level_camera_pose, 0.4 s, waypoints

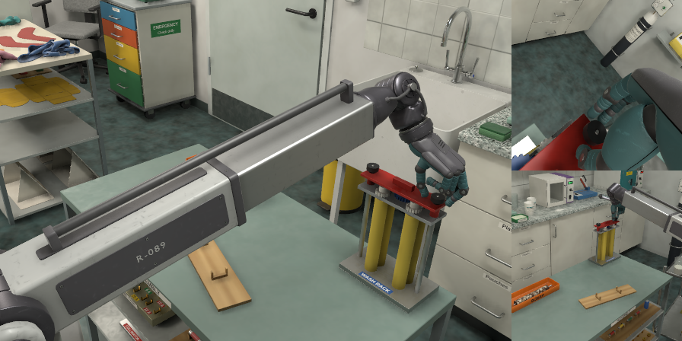R 379 546 883, 1 100 1, 86 0 -51, 34, tips 15 23 122, 23 71 123, 6 73 123, -9 31 78, -18 32 70. Base. Camera 818, 1 49 87, 100 -2 0
R595637471501600501586500449034t500500500i500500500m500500500r500500500l500500500 B500500500

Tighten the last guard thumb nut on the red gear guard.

R595636471501600501599499510032t500501500i500499500m500499500
